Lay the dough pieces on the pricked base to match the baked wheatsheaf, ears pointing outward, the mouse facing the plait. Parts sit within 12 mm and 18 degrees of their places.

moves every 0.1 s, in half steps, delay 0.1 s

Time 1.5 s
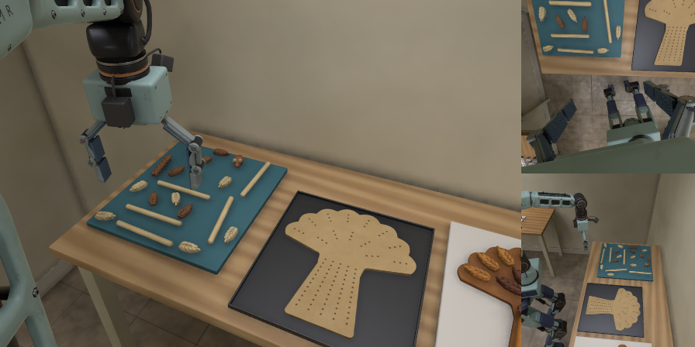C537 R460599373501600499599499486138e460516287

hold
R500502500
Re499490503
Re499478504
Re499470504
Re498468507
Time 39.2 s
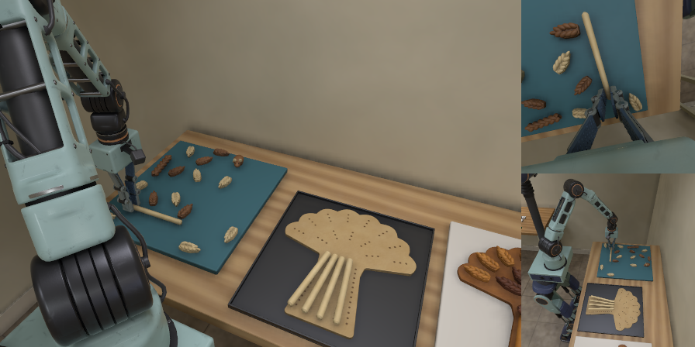C537 R424658432500600500460500408012e429524372

R509460495
R524466485500494500500
R545478471500484500500
R569490454500474500500
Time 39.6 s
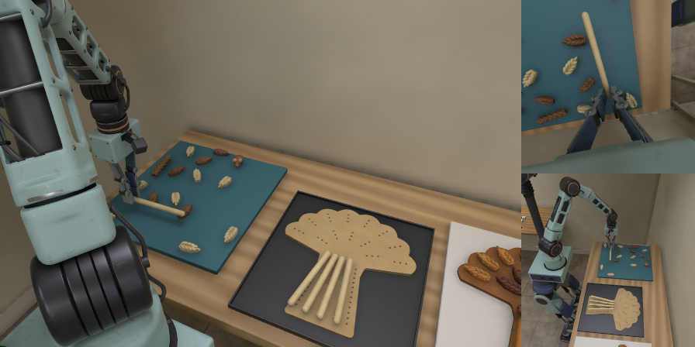C537 R429651429500600500465500406012e433519366

R591494440499466498500
R604496435499460498500
R607498432500456500500
R607500430499454498500
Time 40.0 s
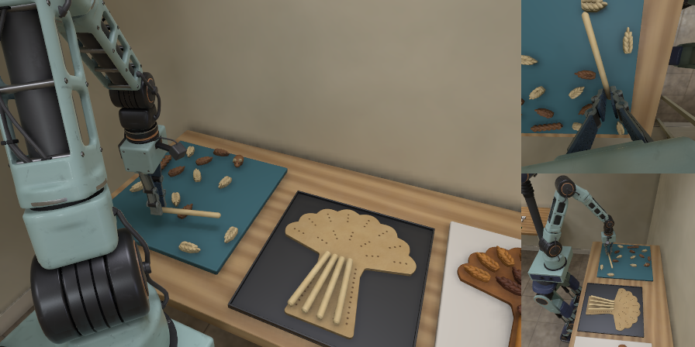C537 R451650414499600500494500400012e446513358

R605500431499454498500
R606500433499454498500
R606500435499454498500
R607500432499452496500
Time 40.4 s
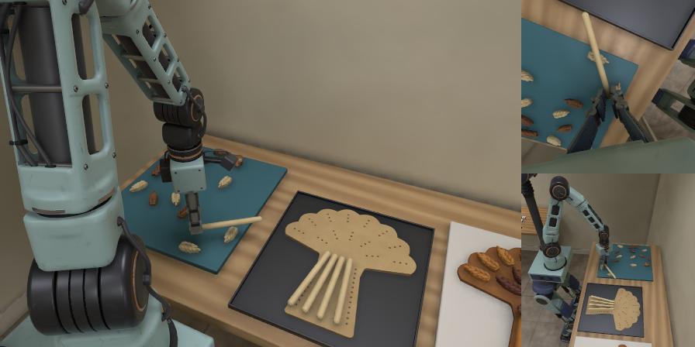C537 R474650399499600501529501404012e457509350

R607500432499454496500
R607502432499454496500
R607504432499454498500
R607504432499454498500
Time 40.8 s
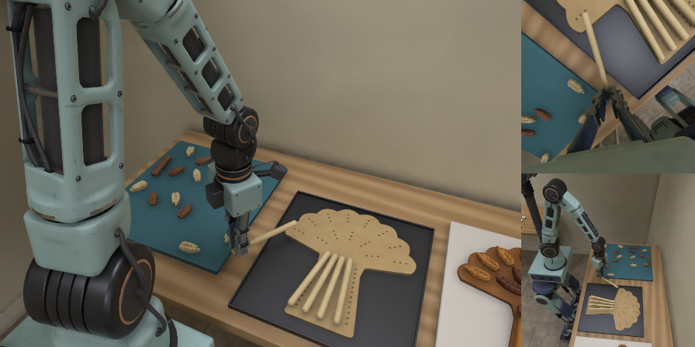C537 R497651384499600501560501420012e465508345

R607508432497454497500
R607510432497454497500
R610510433499452496500
R607510432499454496500
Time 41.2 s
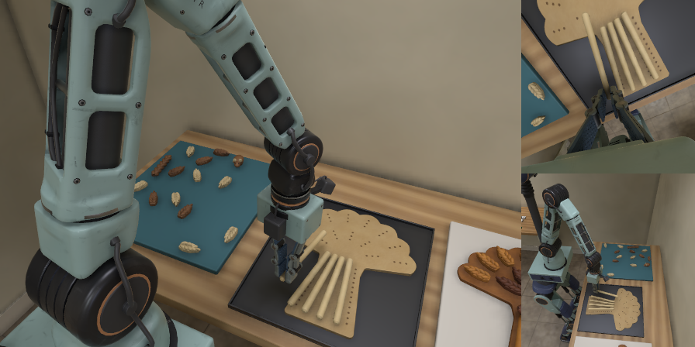C537 R520652369499600501584501445012e476510344

R609510431499456496500
R598506440499462498500
R578504451499470498500
R552502467499480496500
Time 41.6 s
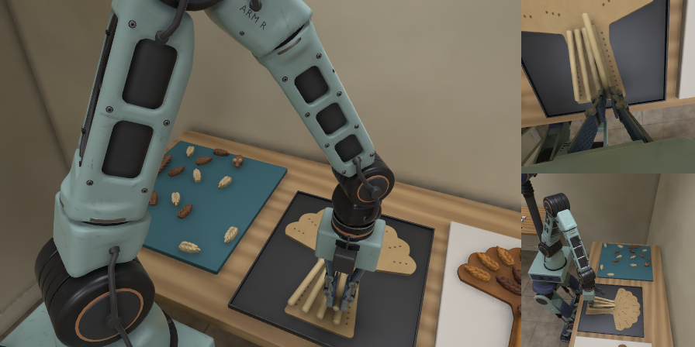C537 R540654355499600501596501471012e489514342

R526500484499488498500
R513500493
R506500498497500499500
hold
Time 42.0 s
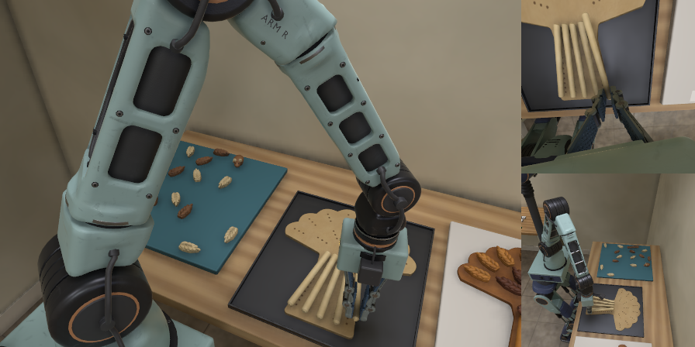C537 R544654352499600500597501476012e491515341

R498500501499500498500
hold
hold
hold
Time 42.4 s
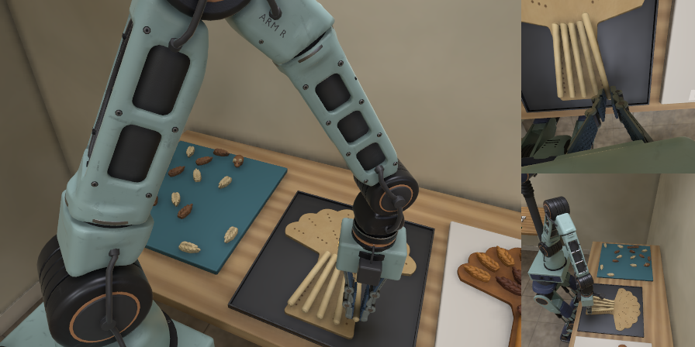C537 R544654352500600500597500477012e491515342

R500512500
R499526498
R499532498
R498530501
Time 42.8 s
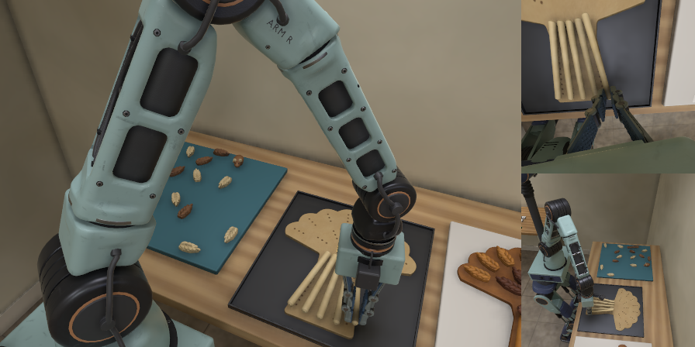C537 R544659352500600500597500477012e494516343

R498520501
R498512501500500500503
hold
hold
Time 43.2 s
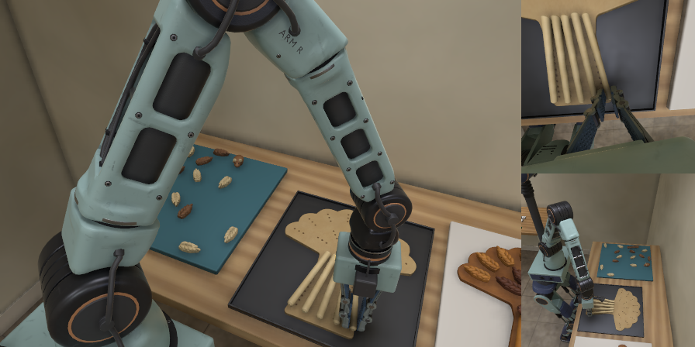C537 R544662352500600500597500476015e496518344

hold
R500484500
R498468501
R495460504
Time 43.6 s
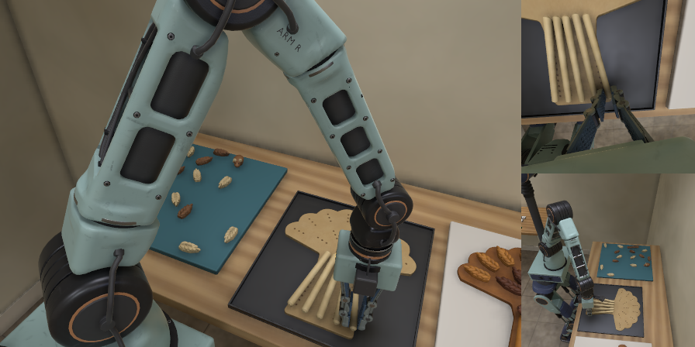C537 R544658352500600500597500477015e494516343

R486462509501500502515
R470470523501498502500
R449480541500494500500
R426488560500494500500
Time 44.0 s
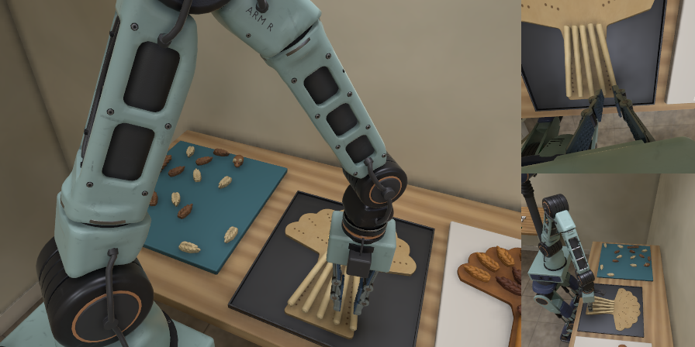C537 R539652356500600500597500478028e488513341

R410492570500492500500
R405496574500490500500
R404498577501490502500
R404500577501492502500
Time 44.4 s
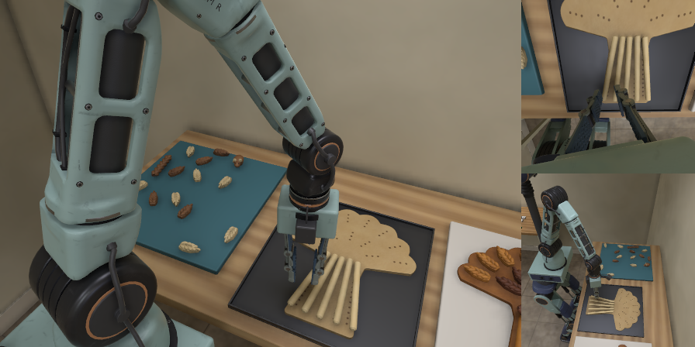C537 R517650374501600500599499485030e475509343

R404500577501490502500
R402500577501490502500
R403500575501490502500
R404500577501490502500
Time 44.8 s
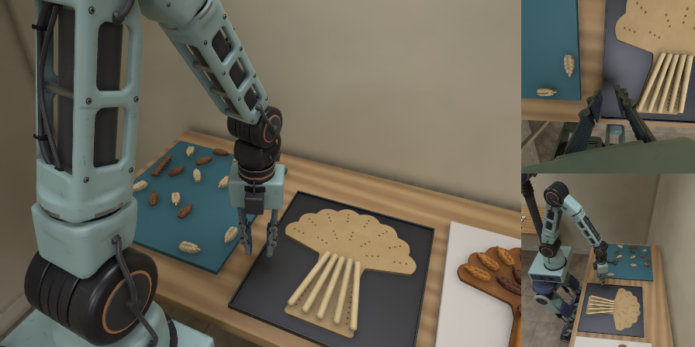C537 R496650390501600499600499492030e468509347

R402500577501490502500
R404502577501490504500
R404502577503490503500e470512540
R404502577503492501500
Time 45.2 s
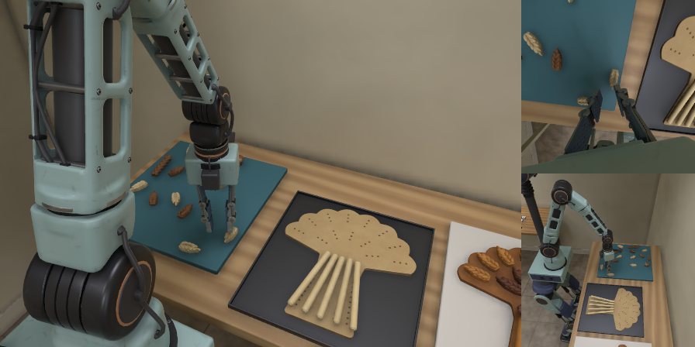C537 R475651407500600500600500500030e462511355

R404502577501490502500
R404504577501490502500
R405504574501490502500
R405504574501492502500
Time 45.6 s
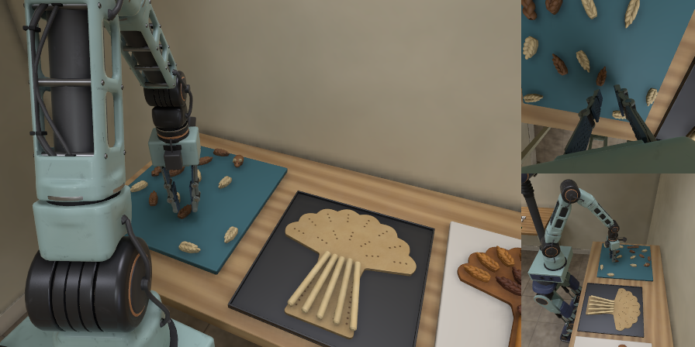C537 R455651424501600499600500507030e454516366

R407504573503492501500
R422502562503492501500
R443500543501494502500
R468500528
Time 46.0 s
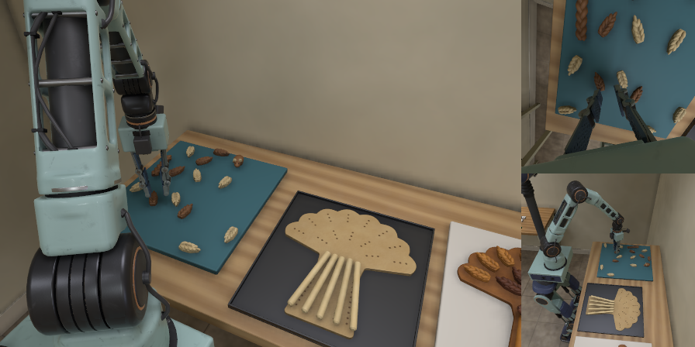C537 R437652438500600499599500513030e448522375

R484500514
hold
hold
hold
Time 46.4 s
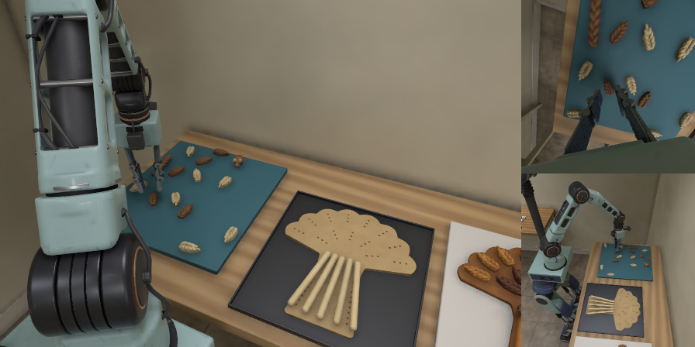C537 R435652440500600499599500513030e447523376

hold
hold
R502514499502496499500
R502528499
R502534499500498500500
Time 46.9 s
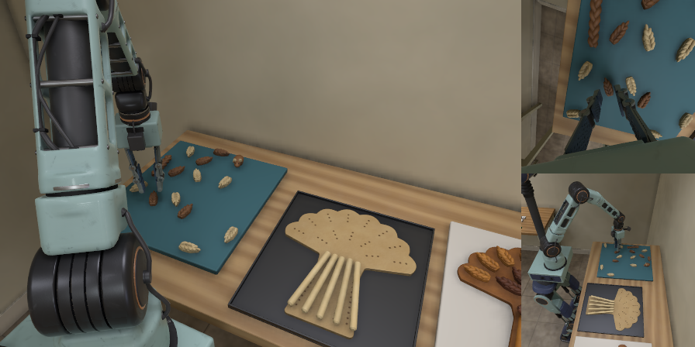C537 R436654440500600500599500514030e447524377

R501532502
R500524500
R500510500
hold
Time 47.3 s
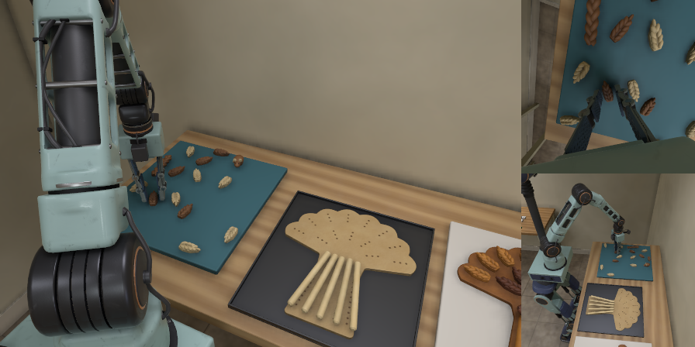C537 R436660440500600500599500515030e447526380

R500502500
hold
R500500500
hold
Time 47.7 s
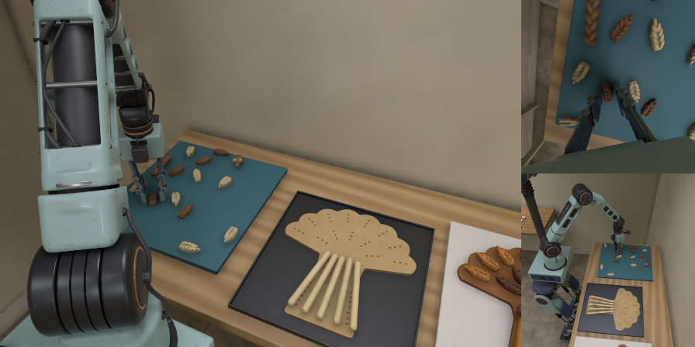C537 R436660440500600500599500515030e447526380

hold
hold
R499500498
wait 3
R500500500500500500491
hold
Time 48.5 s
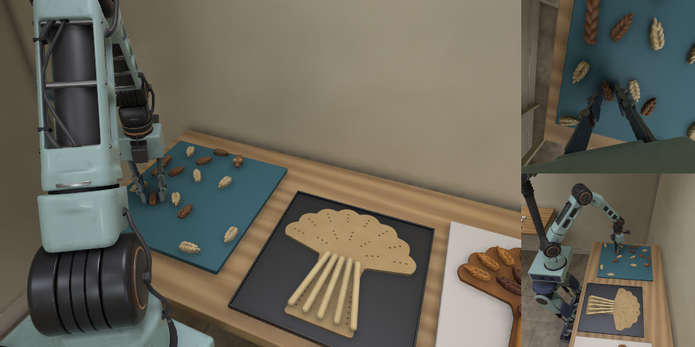C537 R436660440500600500599500515030e447526380

hold
hold
R500492500
R500476500
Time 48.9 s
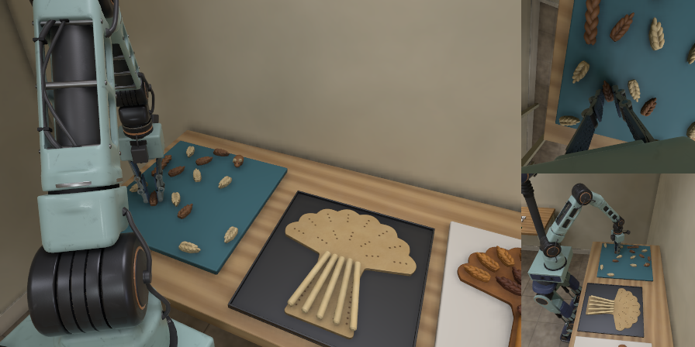C537 R436660440500600500599500515021e447526380

R504464499
R510460499
R529468492498502501500
R555480487500506500500
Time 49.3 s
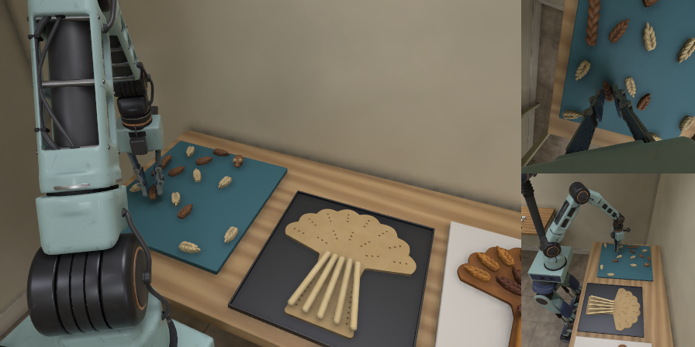C537 R437652439500600500599500515021e449522375

R584492479500510500500
R609496472500514500500
R625498468500516500500
R630498466499518498500
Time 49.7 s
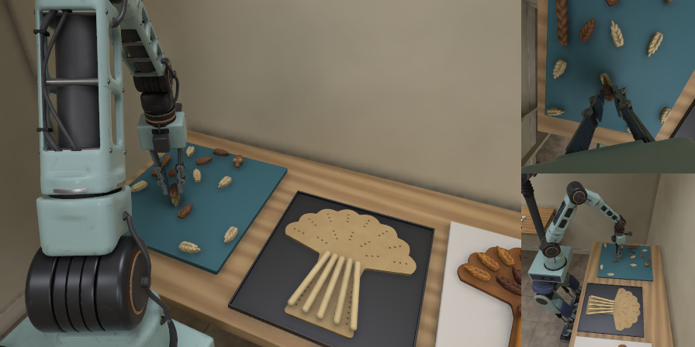C537 R457650434500600501600500506021e458518370

R628500467499520498500
R628500465499520498500
R626500466500518500500
R625500468500518500500
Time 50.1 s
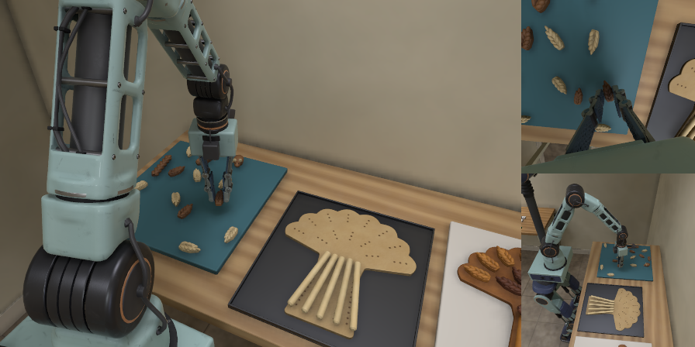C537 R485650426500600500600500491021e468517366

R628502467499520498500
R627504468499520498500
R628506465499518498500
R627510468499518498500
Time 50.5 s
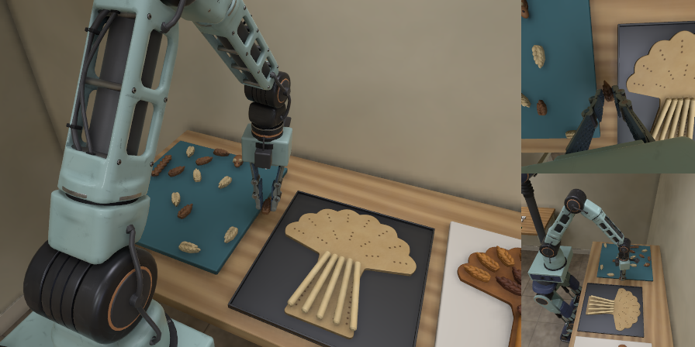C537 R513651418500600500597501477021e480520366

R628512467499518498500
R626510466500518500500
R615508470500516500500
R591506476499512498500
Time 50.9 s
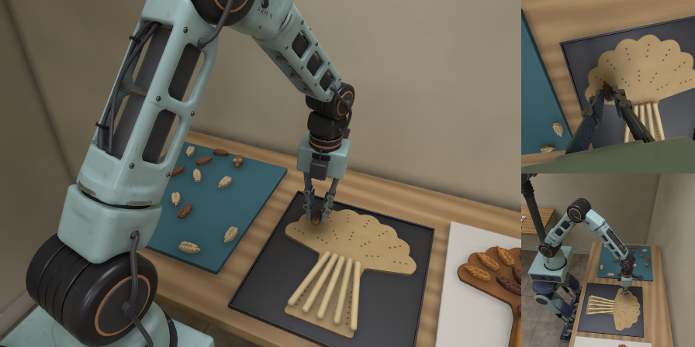C537 R541653411499600500593501464021e493526366

R560502485501508497500
R531500491501504497500
R514500497
hold
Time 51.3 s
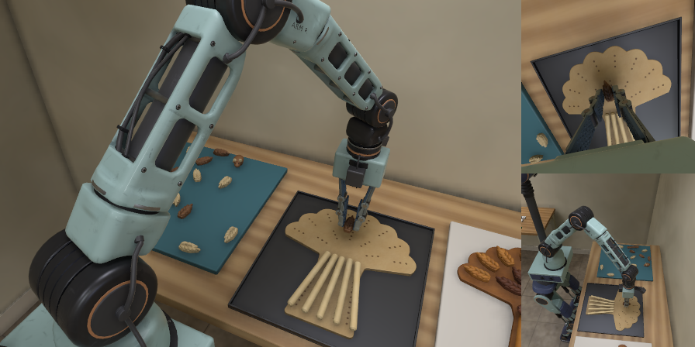C537 R552654407500600500591500459021e497529366

hold
hold
hold
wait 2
R504504499
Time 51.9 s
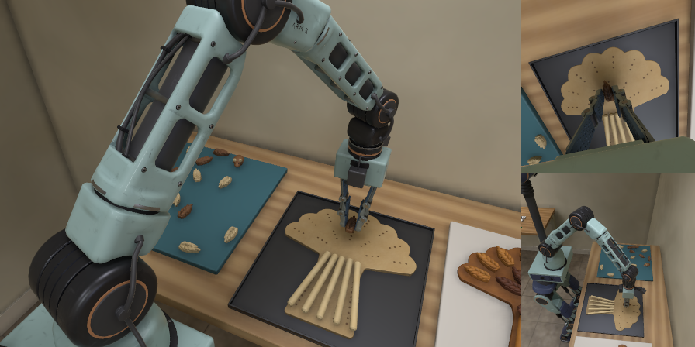C537 R552654408500600500591500459021e497529366

R508508497500502500500
R508514497
R504518499
R502524499
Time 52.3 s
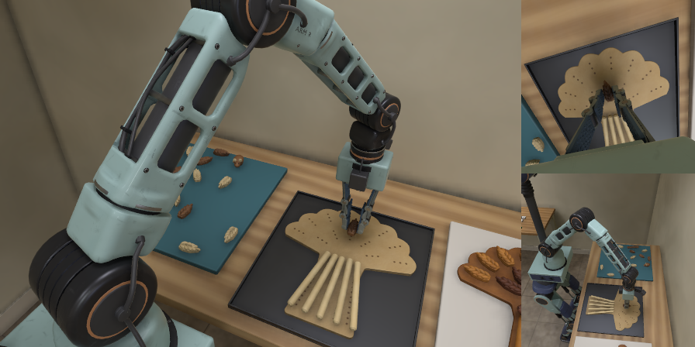C537 R554656407500600500591500458021e499530367

R500528500
R500522500
R500512500500500500503
R500504500
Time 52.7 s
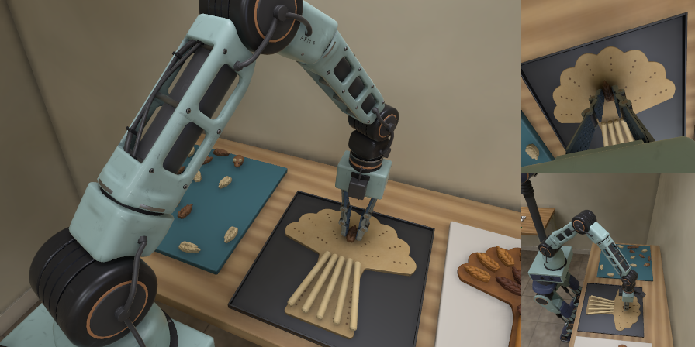C537 R554661407500600500591500458021e500532368

hold
hold
R500484500
R500468500
R495460504
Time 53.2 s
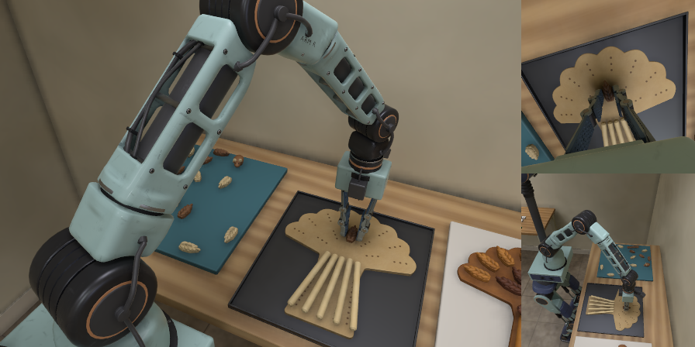C537 R554659407500600500591500458024e499531367

R487462511500500500506e476484498
R467472527500506500500
R446482545500510500500
R424490561498516501500
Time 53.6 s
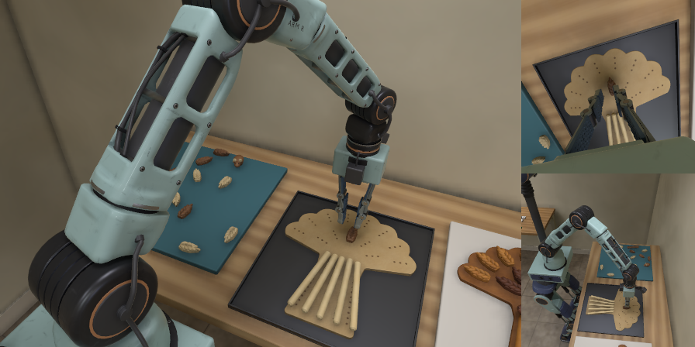C537 R549652411500600501590500456024e493528368

R410494575499520503500
R400496582501522502500
R403498579500522500500
R399500580500522500500
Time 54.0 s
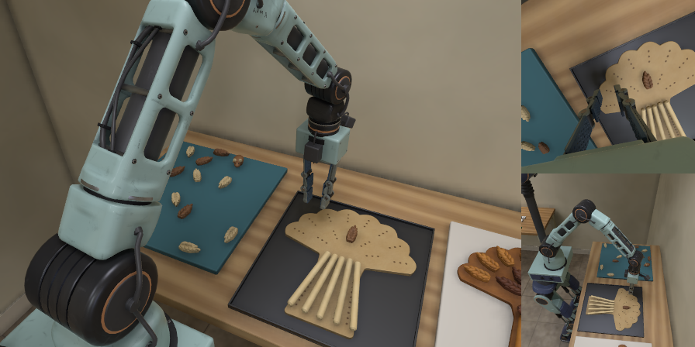C537 R529650428500600500582500443030e482528376

R402502582501522502500
R403502579501524502500
R403500579501524502500
R403500579501522502500
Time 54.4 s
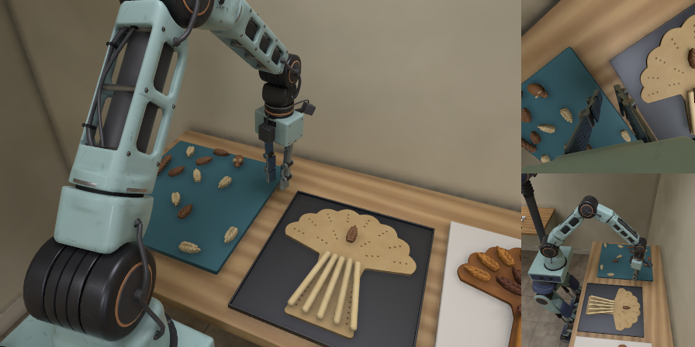C537 R508650446500600500571500429030e470531384

R401502580501522502500
R403504579500524500500
R405506578502524499500
R402506582503522501500
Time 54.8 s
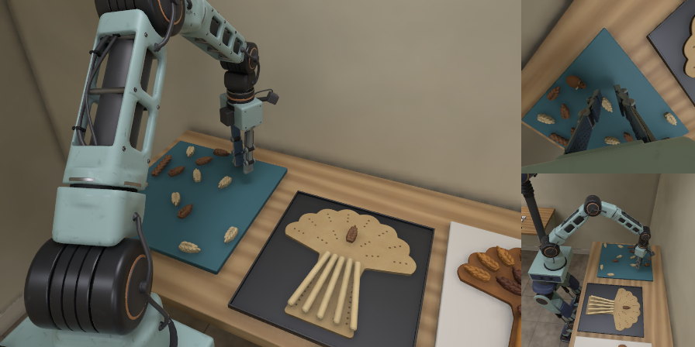C537 R487651463500600499557499418030e460539393

R405504578501520502500
R420504567501516502500
R443502548502512499500
R466500529503508501500
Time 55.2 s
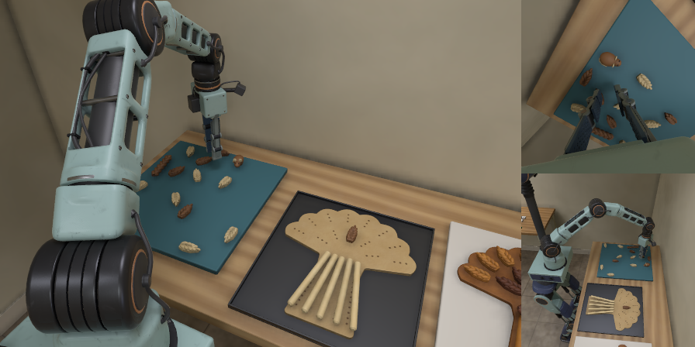C537 R468652479500600499545499411030e452550400

R484500514
hold
R498500501500500500500
R500500500
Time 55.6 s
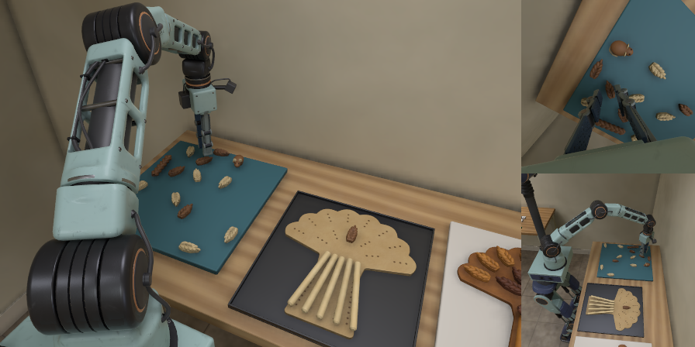C537 R464652482500600500543500410030e451551401

hold
hold
hold
hold
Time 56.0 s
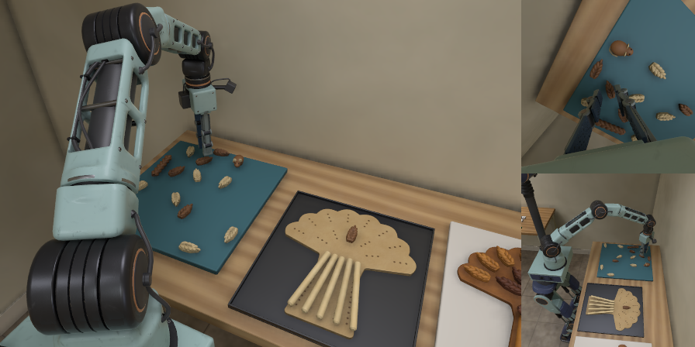C537 R464652482500600500543500410030e451551401

R503514497500498500500
R505528496500496500500
R503534497500496500500
R500530500
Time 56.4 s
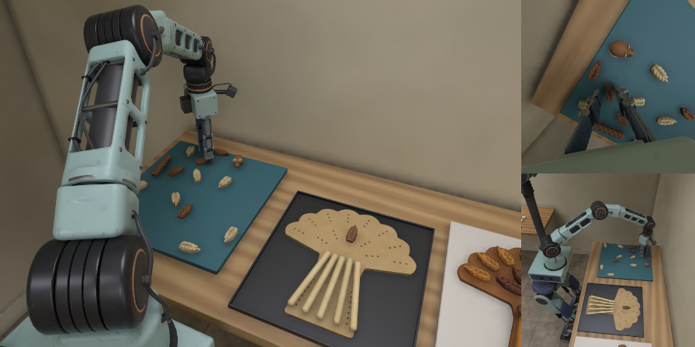C537 R465657482500600500545500411030e451553402

R500522500
R500512500
hold
hold
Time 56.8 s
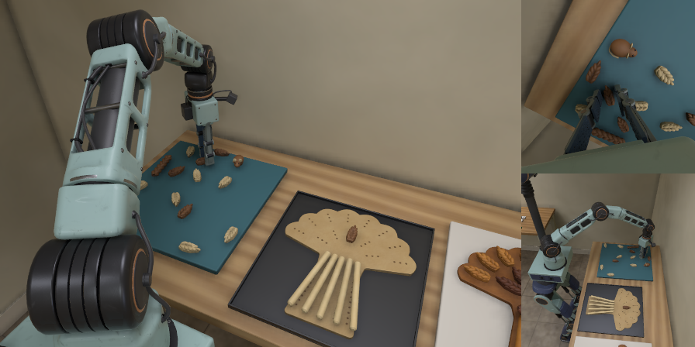C537 R465660482500600500545500411030e451554402

hold
R500500500500500500491
hold
hold
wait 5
